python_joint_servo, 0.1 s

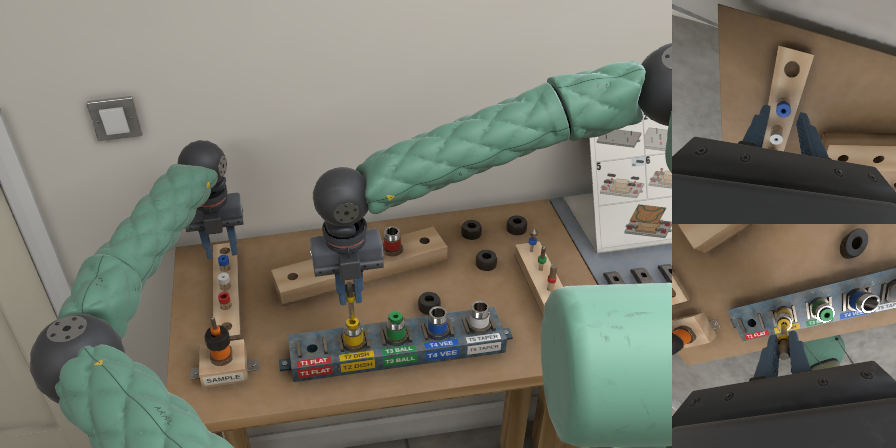R joints 109 20 -110 106 -76 73 -88, 699 68 154, 0 -1 -100, -20 -98 0, 15. L joints 87 30 -91 63 -91 86 -159, 1007 239 65, 0 -1 -100, -20 -98 1, 38. Torso joints 616. Base. Camera -167 324 1041, 75 -21 -63, -32 -95 -7
right.servo_j([1.908, 0.357, -1.918, 1.843, -1.332, 1.281, -1.538])
right.gripper.move(0.015)
left.servo_j([1.515, 0.520, -1.589, 1.095, -1.593, 1.498, -2.767])
left.gripper.move(0.038)
torso.move(0.616)
base.move(0.000, 0.000, 0.000)

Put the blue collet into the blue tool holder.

right.servo_j([1.907, 0.358, -1.918, 1.843, -1.334, 1.280, -1.538])
right.gripper.move(0.000)
left.servo_j([1.513, 0.520, -1.589, 1.094, -1.594, 1.496, -2.768])
